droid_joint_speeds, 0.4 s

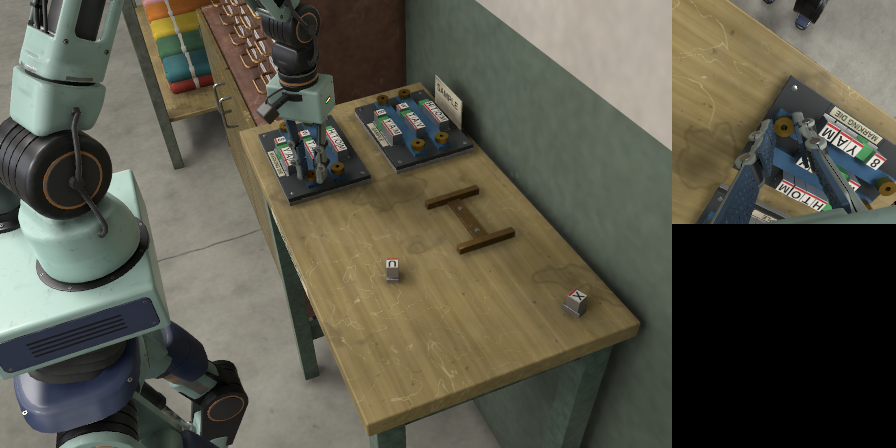R joints -28 30 1 121 0 30 -20, 390 196 911, -1 1 -100, -74 67 1, 24. Torso joints 408. Base. Camera 182 -706 1622, 19 71 -68, 94 -34 -9

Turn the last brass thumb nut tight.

[-0.48, 0.03, -0.56, 0.00, 0.55, 0.04, 1.54, 0.90, -0.001, 0.000, 0.000, 0.000]
